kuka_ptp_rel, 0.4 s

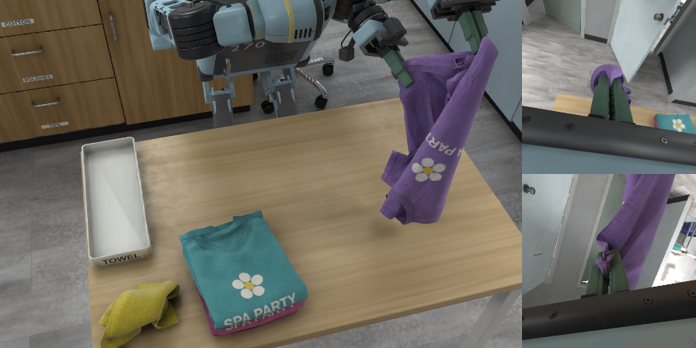R joints 146 -1 -83 87 45 -78 46, 591 146 1158, 90 27 -35, -42 75 -50, 5. L joints 149 44 -74 98 -118 82 52, 634 239 1250, 91 -1 -42, -1 -100 0, 4. Torso joints 318. Base. Camera 1325 -328 1828, -64 17 -75, 24 97 1

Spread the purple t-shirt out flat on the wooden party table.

R: PTP_REL {A1 3.66, A2 1.88, A3 0.76, A4 -3.00, A5 7.26, A6 1.51, A7 -15.17}
R: GRIP(5.9)
L: PTP_REL {A1 -2.19, A2 3.66, A3 -0.01, A4 2.15, A5 -0.51, A6 -2.16, A7 -0.86}
L: GRIP(1.7)
